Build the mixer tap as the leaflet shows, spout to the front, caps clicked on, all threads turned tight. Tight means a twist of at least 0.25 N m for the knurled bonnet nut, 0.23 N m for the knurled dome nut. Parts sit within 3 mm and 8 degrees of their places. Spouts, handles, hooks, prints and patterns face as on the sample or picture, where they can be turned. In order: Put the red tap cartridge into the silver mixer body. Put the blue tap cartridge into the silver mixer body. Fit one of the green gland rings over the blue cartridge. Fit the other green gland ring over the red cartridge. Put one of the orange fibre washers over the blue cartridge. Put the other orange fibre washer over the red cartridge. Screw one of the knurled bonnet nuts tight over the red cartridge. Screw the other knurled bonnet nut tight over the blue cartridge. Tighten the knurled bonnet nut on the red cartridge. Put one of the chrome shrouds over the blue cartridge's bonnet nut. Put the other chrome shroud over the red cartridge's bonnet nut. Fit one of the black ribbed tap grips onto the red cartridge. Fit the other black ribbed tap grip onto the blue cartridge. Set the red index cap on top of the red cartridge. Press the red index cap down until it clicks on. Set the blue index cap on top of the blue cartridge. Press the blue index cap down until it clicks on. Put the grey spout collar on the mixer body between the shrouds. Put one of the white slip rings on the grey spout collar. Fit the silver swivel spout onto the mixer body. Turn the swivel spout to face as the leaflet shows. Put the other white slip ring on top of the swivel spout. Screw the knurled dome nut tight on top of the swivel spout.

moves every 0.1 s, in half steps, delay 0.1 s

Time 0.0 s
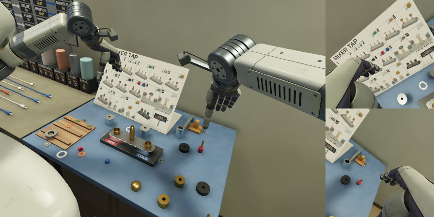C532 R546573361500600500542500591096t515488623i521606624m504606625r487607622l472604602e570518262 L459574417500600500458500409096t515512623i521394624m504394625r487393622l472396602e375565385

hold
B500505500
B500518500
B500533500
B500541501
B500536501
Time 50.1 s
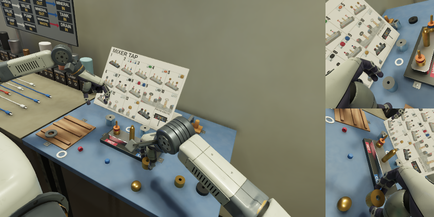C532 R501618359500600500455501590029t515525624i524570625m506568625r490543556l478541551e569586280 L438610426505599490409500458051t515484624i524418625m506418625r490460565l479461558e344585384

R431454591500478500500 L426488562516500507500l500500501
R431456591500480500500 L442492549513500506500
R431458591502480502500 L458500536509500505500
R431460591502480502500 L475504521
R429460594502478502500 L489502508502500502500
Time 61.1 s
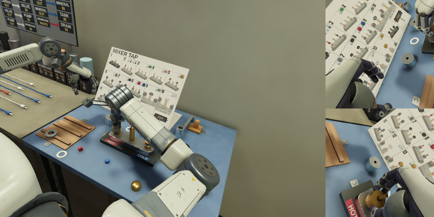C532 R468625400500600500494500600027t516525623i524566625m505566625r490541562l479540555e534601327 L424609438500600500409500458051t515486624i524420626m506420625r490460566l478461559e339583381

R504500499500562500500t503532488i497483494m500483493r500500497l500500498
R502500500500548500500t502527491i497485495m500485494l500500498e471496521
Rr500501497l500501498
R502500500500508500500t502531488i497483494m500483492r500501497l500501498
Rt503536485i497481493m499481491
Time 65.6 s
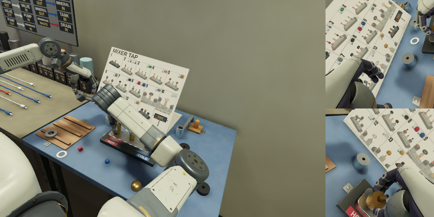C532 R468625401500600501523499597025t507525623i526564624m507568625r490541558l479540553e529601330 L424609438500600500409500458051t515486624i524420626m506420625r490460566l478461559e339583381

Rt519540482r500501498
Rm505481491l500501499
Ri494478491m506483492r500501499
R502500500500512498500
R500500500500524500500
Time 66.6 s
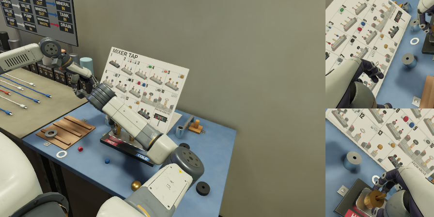C532 R469625400500600501536499593024t511525623i527565625m506564625r489543556l478541551e527601332 L424609438500600500409500458051t515486624i524420626m506420625r490460566l478461559e339583381

R496500501498500500500t513530489i494482494m500486494
R496498501498490500500t504509498i498495498m500496498
R496498501500482500500t500499500i501501500m500501500
R496498501500484500500t500497500i501503500m500503500
Rt501495500i501505500m500505500r500500501
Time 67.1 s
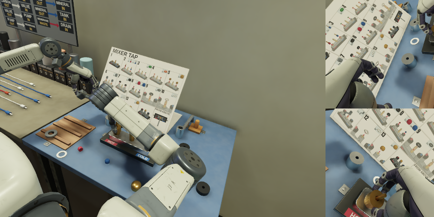C532 R469625400500600500528500596029t511523623i528568625m505566625r489543556l478541551e528601331 L424609438500600500409500458051t515486624i524420626m506420625r490460566l478461559e339583381

Rt503492500i499510500m500511500r500499502l501499504
R498496500t504494501i497507500m501511500r500498506l500499503 L502500500
R500486500t503498501m501507500r500499504l501498506 L511500496
R502468500i497500500m501501500r501497504 L529504491
R500446500t501502500r501498504l500500503e506460513 L550518485
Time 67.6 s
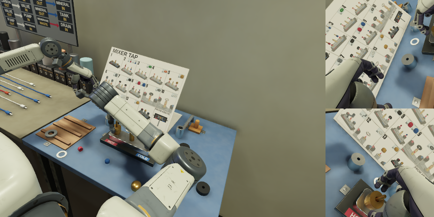C532 R469622400500600500528500596045t515517624i525576625m506577625r490541561l478539557e528599332 L426609437500600500409500458051t515486624i524420626m506420625r490460566l478461559e340583382

R506428497500498500500l500500502e521428515 L569534478
R529424481500494500500r500500502l500500502e548410498 L583548475
R554432462500488500500r499501502e574432469 L589552472
R579452441500484500500e587466442 L587552473
R590474434500480500500r500501501 L577546474
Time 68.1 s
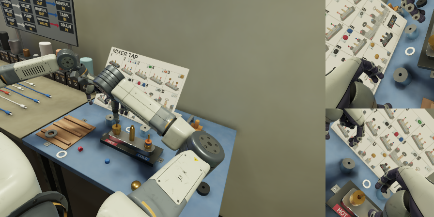C532 R477607394500600501521499598043t515518624i524575625m507576625r490540565l478539560e540585328 L445620431500600500409500458051t515486624i524420626m506420625r490460566l478461559e351588387

R595490431498480500500 L558540482
R595500431498480500500 L537530490
R595506429498480500500 L517518495
R593510429500478500500
R593516431500478500500
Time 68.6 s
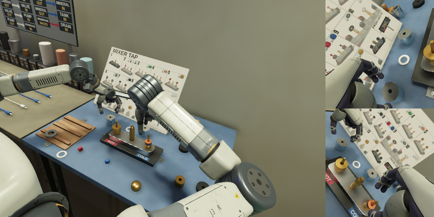C532 R500606378500600500504500600043t515518624i524575625m507576625r490540566l478539560e560587303 L454626429500600500409500458051t515486624i524420626m506420625r490460566l478461559e357592388

R594524433500480500500
R592530433500480500500
R592536433498480500500
R588544436498480500500
R583552441500480500500
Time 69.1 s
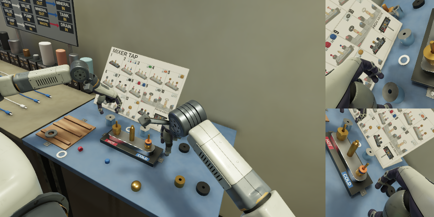C532 R522614362500600500487500599043t515518624i524575625m507576625r490540566l478539560e570587271 L454626429500600500409500458051t515486624i524420626m506420625r490460566l478461559e357592388

R572566447500480500500
R556570458500482500500
R534568474500488500500
R518554489500492500500
R508532497
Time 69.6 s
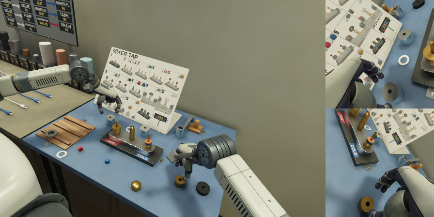C532 R534629353500600500475500597043t515518624i524575625m507576625r490540566l478539560e570585253 L454626429500600500409500458051t515486624i524420626m506420625r490460566l478461559e357592388

R502512500
hold
L500500500
hold
R498510500 L502512500
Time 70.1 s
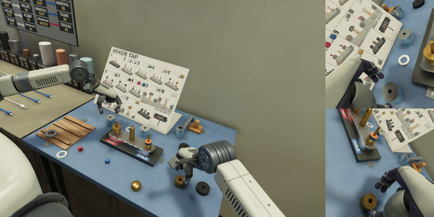C532 R535630353500600500474500597043t515518624i524575625m507576625r490540566l478539560e570586252 L454626429500600500409500458051t515486624i524420626m506420625r490460566l478461559e357592388

R498526500 L504528499e500504498
R498538500 L506544497
R500542502i500499500 L504548499t500499500i500501500m500501500
R500534502t500504500i500496500m500496500 L502540500t500495500i500505500m500505500
R500520500i500496500 L500522500
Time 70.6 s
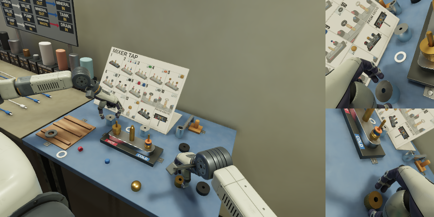C532 R534638353500600500474500597041t515518624i524574625m507575625r490540566l478539560e569588252 L455635429500600500409500458049t515485624i524421626m506422625r490460566l478461559e357595387

Rt500504500i500496500m500496500 Lt500495500i500505500m500505500
Rt500504500i500496500m500496500 L500502498t500496500i500506500m500505500
Ri500496500m500496500 Lt500496500m500505500
Rt500504500i500496500m500496500 Lt500501500i500500499m500505500
Rt500499500i500501500m500496500 Lt500496499i500502499m500501499r500500499
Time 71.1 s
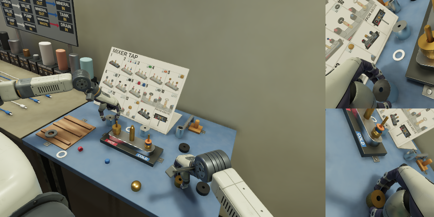C532 R534639353500600500474500597031t515523624i524569625m506569625r490540566l478539560e569588252 L455635429500600500409500458040t515482625i524427626m506428626r490460566l478461559e357595387

Rt500501500i500499500m499500500 Lt501491499i499504499m500502499r500500498l501500498
Rt500506499i500497499m500499499r500500499l501500499 Lt501488499i499505500m500502499r500500497
R500496500t501510498i499495499m500498499r500500497l501500497 Lt501490499m500503499r500500497l501500497
R500484502t501508498i499497499 Lm500504499r500500497
R497468505i499496499m500497499r500500497 Li500506499r500500497l501500497
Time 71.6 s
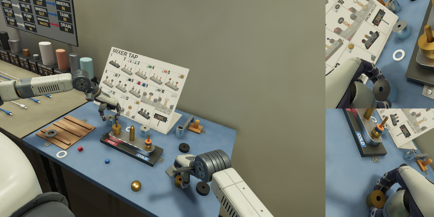C532 R534638353500600500474500597030t515524624i524569625m506569625r490540563l479539557e569588252 L455635429500600500409500458039t515481624i523426626m506427625r490460563l479461556e357595387

R486454515r500500497l500500498 Lr500500497
R472444527t500507499l501500498 Lr500500497l500500498
R459438544t500508499i500495499m500496499r500500497l501501498 Lr500500497l500500498
R447434554t500510498r500500497l500501498 Lt500490498l500500498
R438430564i499494499m500495499l500500498 Li499506499r500499498l500499498
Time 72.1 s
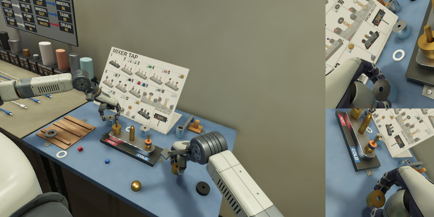C532 R527625360500600500474500597029t515524624i524568625m506568625r491540559l479540554e570590264 L455635429500600500409500458038t515481624i524427626m506428625r491461559l479461553e357595387

R433428571t501511498r500501498l500500498
R430430573l500501498
R428434574 Lm500505499r499499499l500499499
R431438569r499501499e471480613
R438446564 Lt502489499r499499499l500499499
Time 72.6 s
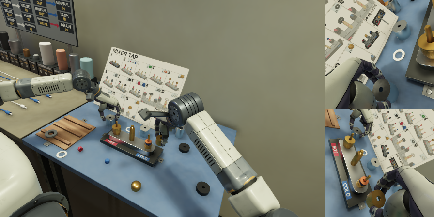C532 R510608377500600500474500597029t515524624i524569625m506568625r490541557l479541552e564590292 L455635429500600500409500458038t514481624i524427625m506428625r490459557l478459551e357595387

R452462549
R465478534r500501499l500501499
R483492517 Lt501489498r500498499
hold
hold
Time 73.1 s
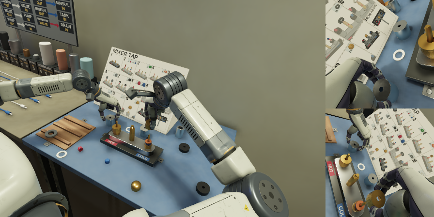C532 R503603385500600500474500597029t515524624i524569625m506568625r490542556l478542551e560587304 L455635429500600500409500458038t515481625i524427625m506428625r490457556l478459551e357595387

R500502500
R500516500
R500534498
R500552498
R500562498
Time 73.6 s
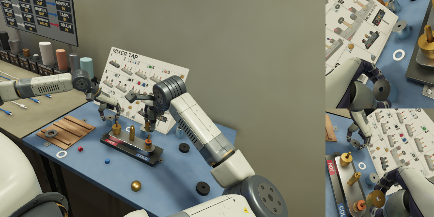C532 R503609384500600500474500597029t515524624i524569625m506568625r490542556l478542551e560590302 L455635429500600500409500458038t515481624i524427625m506428625r490457556l478459551e357595387

R500556500
R500544500
R500534500
R502534500
R502536500
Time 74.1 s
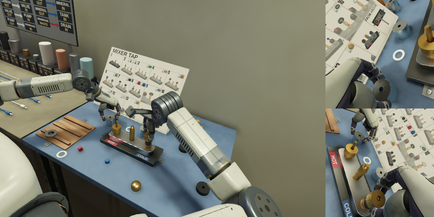C532 R503620384500600500474500597029t515524624i524569625m506568625r490542556l478542551e560595299 L454635429500600500409500458038t515481624i524427625m506428625r490457556l478459551e357595387

R502536500
R500526500
hold
hold
hold
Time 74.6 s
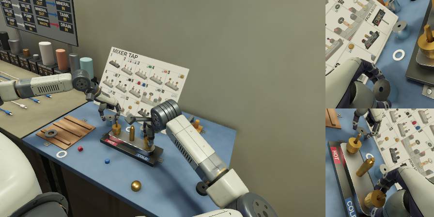C532 R503624384500600500474500597029t515524624i524569625m506568625r490542556l478542551e559597298 L454635429500600500409500458038t515481624i524427625m506428625r490457556l478459551e357595387

R500502500498544500500
R500502500498588500500
R500502500500618500500
R500502500502616500500t502508499i499495499r500501500e451514569
R500500500500580498500t501503500i500498500m500499500r500501500
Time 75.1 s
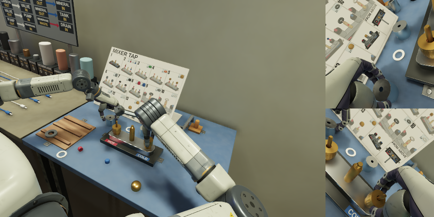C532 R503624384499600500537500593029t515524624i524569625m506568625r490542556l478542551e553600307 L454635429500600500409500458038t515481624i524427625m506428625r490457556l478459551e357595387

R500498500500536498500t500499500i500501500m500501500r500499500
Rt500497500i500504500m500503500r500499500
R502500502500502500500t500495500i500506500m500505500
R506500509t501491500i500510500m500509500r500499504l500498504
R507500519500498500500t501494500i500507500l500499503
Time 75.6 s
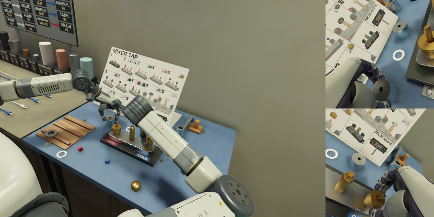C532 R503624385500600500552500586041t514519625i524575626m506574625r490542557l478542551e551600310 L455635429500600500409500458038t515481624i524427625m506428625r490457556l478459551e357595387

R495500531500492500500i500503500r500499507l501498506
R483500542500484500500m500501500l500500503
R489500551500480500500r500499504l500500503 Lt500490498i499507499m500504499
R505500554500480500500t502506500r500500502l500500502
R530500542502480500500t500509500r500500502
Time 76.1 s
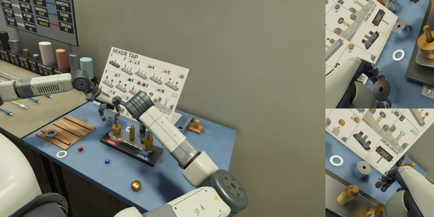C532 R502624394500600499541500591055t518508625i524578626m506578625r490540564l478540557e548599314 L454635429500600500409500458038t515481624i524427626m506428625r490457556l478459551e357595387

R545500523502480500500t498510499
R550500493502478500500t495509499l500500501
R544502472500478500500t491505499
R520504454500478500500t491499500l500499501
R495504448500478500500t493494501l501499501e527498457
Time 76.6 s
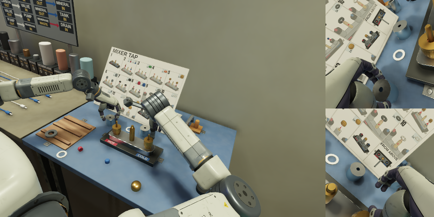C532 R510624393500600500525500597040t515523623i524578626m506578625r490540566l478540559e555598306 L455635429500600500409500458038t514481624i524427626m506428625r490457556l478459551e357595387

R466502459500478500500t497493501e514498477
R451500476500478500500t500493501
R445500501500478500500t503494500
R447500520500478500500t506496500
R463500541500480500500t508500500
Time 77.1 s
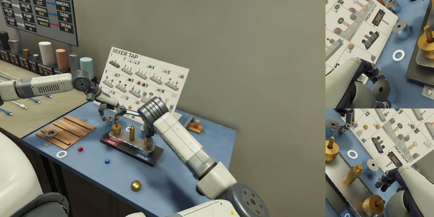C532 R501624388501600500507500600054t509509624i524578626m506578625r490540566l479539560e555598306 L455635428500600500409500458038t514481624i524427626m506428625r490457556l478459551e357595387

R483500552500480502500t508505501
R511500549500480502500t505509500
R533500539500480500500t501512500
R546500516500480500500t497510500
R552500493502480500500t493507500
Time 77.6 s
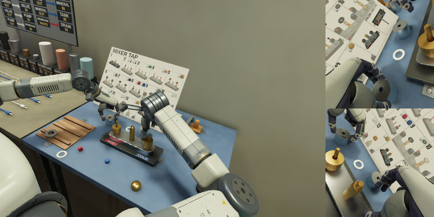C532 R501624397500600500490500600044t525519624i524578626m506578625r490540566l479539560e553597309 L454635429500600500409500458038t514481624i524427626m506428625r490457556l478459551e357595387

R539502467502478500500t490501500
R520504450500478500500t489494500
R491504447498482500500t492489501
R468502455500486500500t497486501
R451502478t501487501
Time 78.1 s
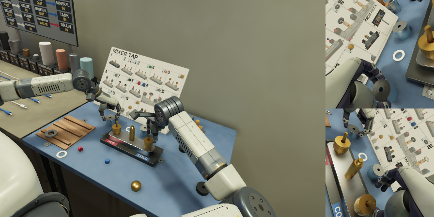C532 R504624388500600500475500597045t507519623i524578626m506578625r490540566l479539560e558597300 L455635429500600500409500458038t514481624i524427626m506428625r490457556l478459551e357595387

R446502503t505491501
R455500530t508496501e477498543
R473500545t509503501
R503500552t507509501
R529502548500500500500t502513501
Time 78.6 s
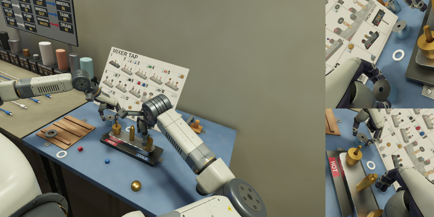C532 R496625393500600500474500597060t521503624i524578626m506578625r490540566l479539560e554597308 L454635428500600500409500458038t514481624i524427626m506428625r490457556l478459551e357595387

R550500528t496514500
R562502503t493512500
R557504476t489505500 Lt502489499
R534504453t488496500
R501504445t488489501
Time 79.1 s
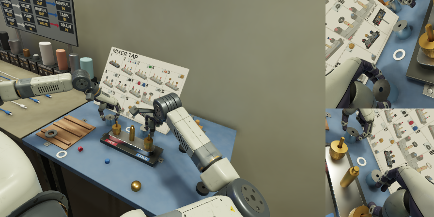C532 R506624393500600500474500597032t516531622i524578626m506578625r490540566l479539560e557596303 L455635429500600500409500458038t515481624i524427626m506428625r490457556l478459551e357595387

R471504452t493484501
R451502476t500484501
R445502501t505489501
R454500528t509494501
R473500545t511502502
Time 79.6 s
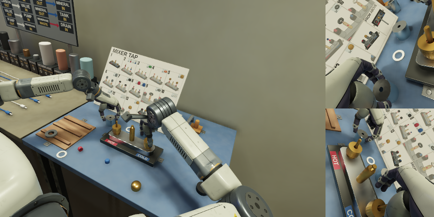C532 R498625389500600500474500596060t507503623i524578626m506578625r490540566l479539560e556598304 L455635428500600500409500458038t515481625i524427626m506428625r490457556l478459551e357595387

R499500553t510509501
R523500551t507516501
R545500535t501523500
R557500514t496526500
R556502486t488528500e528492461
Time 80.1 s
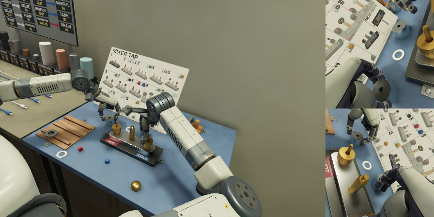C532 R500625395499600499474501597063t538500622i524578626m506578625r490540566l479539560e554598307 L454635428500600500409500458038t515481625i524427626m506428625r490457556l478459551e357595387

R545502466t481528500e531492454
R521502460t475524500
R502504465t472515499
R499504480t471506500
Rt474499500
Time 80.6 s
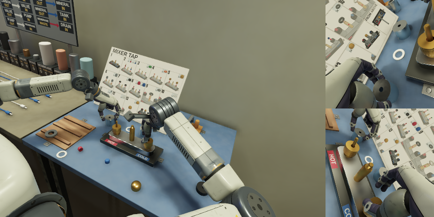C532 R500625387499600500474500597031t530532621i524578626m506578625r490540566l479539560e558597301 L454635429500600500409500458038t515481625i524427626m506428625r490457556l478459551e357595387

Rt475493501
R519504503t473490501
Rt471486500
Rt470484500
Rt469481499
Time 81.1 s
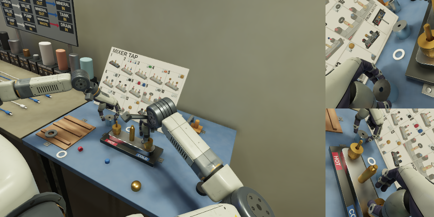C532 R499624386499600500474499596035t523529622i524578626m506578625r490540566l479539560e558597301 L454635429500600500409500458038t515481625i524427626m506428625r490457556l478459551e357595387

Rt472486499i500498500m500499500
R522508500t495499500i500495500m500495500
R508504488t515502502i500495500m500495500
R501498484t516502502i500494500m500495500 Lt500489498m500503499
Ri500494500m500495500
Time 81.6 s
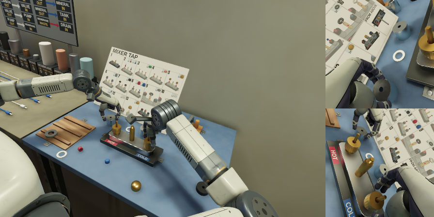C532 R503625385500600500474500597043t512515624i524573626m506573625r490540566l479539560e560597298 L455635429500600500409500458038t515481625i524427626m506428625r490457556l478459551e357595387

Rt503500500i500494500m500495500
Ri500494500m500495500
R500500502500514500500i500499500m500495500
R500500500500538500500m500495500
R500502498500556500500t501507500i499495499m500497499
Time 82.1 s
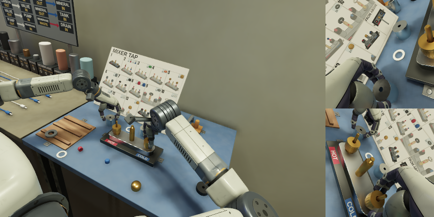C532 R503625385500600500483500599038t515516624i524568626m507568626r490540566l479539560e559598299 L454635429500600500409500458038t514481625i524427626m506428625r490457556l478459551e357595387

R502502498500562500500t502522497i498487497m499491496r500500498l500500498
R502500498500562500500t503536489i497480493m499483492r500500497l500500497
R502500498500564498500t504540483i497476491m499479490
R502500498500564498500r500500497l501500497
R502500500500564500500t504540482i495473490m499477489r500500497e469504544
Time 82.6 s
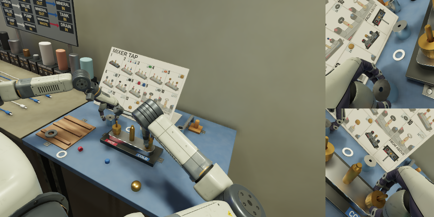C532 R503625384500600501535499594027t515525624i526566625m507566625r490540563l479539557e553601306 L454635429500600500409500458038t514481625i524427626m506428625r490457556l478459551e357595387

R502500500498562500500t505540482i494474490m498476489l501501498
R502500498498562500500r500500497l500500498e466498547
R502500498498548498500i497473489m499478490l500500498
R502500498500526498500e487492520
R500500498500508500500r499501498l500501498
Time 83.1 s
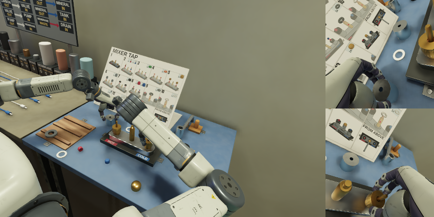C532 R503625384500600500570500571024t516524624i529564625m502563624r491540559l479539553e547601315 L455635429500600500409500458038t514481624i524427626m506428625r490457556l478459551e357595387

hold
hold
Rt504541481i490475489r500501499l500501499 Lt502490498i499507498
Rt504540483
R498498500500492500500t501520494i495488496m502491496
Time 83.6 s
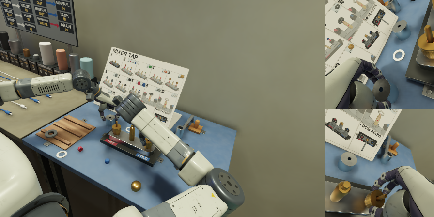C532 R503625384500600500571500571025t515524624i527565626m502563624r490541557l478541551e547600315 L455635429500600500409500458038t515481624i524427625m506428625r490457556l478459551e357595387

R500498500500484500500t501500500i502499500m501500500r500499501l500499501
R500498500500482500500t500498500i502501500m500502500
Rt500496500i502503500m499503500
R498498500500468500500t499491500i501513499m500512500r500500502l500500502
R498498500500430500500t499490500i498515499m501516500r500500502l500500503
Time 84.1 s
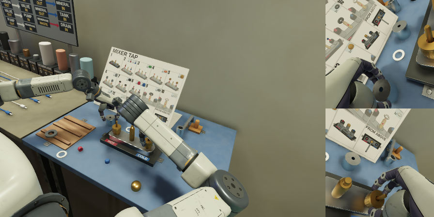C532 R503625384500600500560500580035t516519624i530570626m502568625r490540558l478540553e550599313 L454635429500600500409500458038t515481624i524427625m506428625r490457556l478459551e357595387

R503500506500424500500t499495500i497510499m503512500r500501504
R508502513500452500500t499500500i495503500m504504500r500500504
R494504525500474502500i496499500l500500502
R473502533500472500500r500500502e493492516
R466500540500462500500r500500502
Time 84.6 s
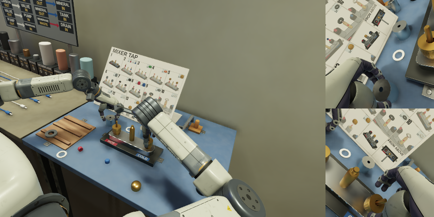C532 R501625388500600500522500598053t513511624i524579625m506579625r490540563l478540556e554598307 L455635429500600500409500458038t515481624i524427625m506428625r490457556l478459551e357595387

R478500547502458500500t502505500r500500502l501500502
R498500547502458502500t502508500r500500502
R516500544502458502500t502514500
R533500529502458500500t498519500r500500501l500500501
R545500512502462500500t493524499l500499501
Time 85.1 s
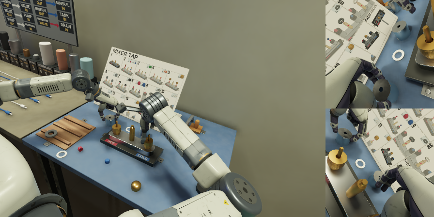C532 R499625396500600500487500599064t529500624i524579625m506579625r490541566l479540558e554596309 L454635428500600500409500458038t515481624i524427625m506428625r490457556l478459551e357595387

R551500489502472500500t485527499
R547502469502484500500t478528499
R534504460t472525499
R513504461t470514499i500499500m500499500
R507502468t474494502i500495500m500495500
